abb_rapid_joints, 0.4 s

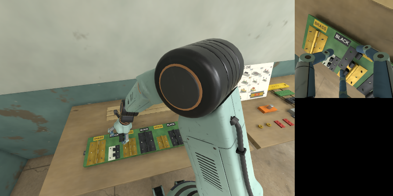R joints -30 23 118 33 26 93, 359 299 934, 1 34 -94, -4 -94 -34, 72, tips 0 -38 146, 42 19 147, -44 21 146. Torso joints 285. Base. Head -12 46. Camera 51 194 1538, 68 -14 -72, -20 -98 0
MoveAbsJ [-29.8,22.9,118.1,32.7,25.7,92.8], vmax, fine, tool0;
g_MoveTo 72.2;
Set_thumb [0.0,-37.6,145.6];
Set_index [42.4,18.9,146.5];
Set_middle [-43.5,20.6,146.5];
Set_torso [285.4];
Set_base [0.0,0.0,0.0];
Set_head [-11.5,45.9];

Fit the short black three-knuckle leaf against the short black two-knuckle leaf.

MoveAbsJ [-42.3,23.6,121.3,29.5,19.1,105.7], vmax, fine, tool0;
g_MoveTo 57.3;
Set_thumb [0.0,-37.5,145.5];
Set_index [28.4,16.0,144.6];
Set_middle [-29.3,17.3,144.7];
Set_base [-0.2,0.1,0.0];
Set_head [-11.5,45.8];
